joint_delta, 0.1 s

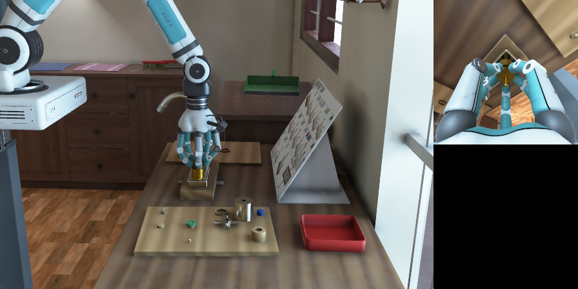R joints -6 33 117 0 30 -165, 518 53 898, 0 0 -100, -99 15 0, 27, tips 0 -21 146, 20 -6 146, 13 18 146, -12 17 146, -20 -7 147. Torso joints 736. Base. Camera 678 -1242 1352, -8 95 -30, 100 8 0

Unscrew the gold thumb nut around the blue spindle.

R499499500499502462485t500513493i482505490m489485490r511485490l519508489 B500500500
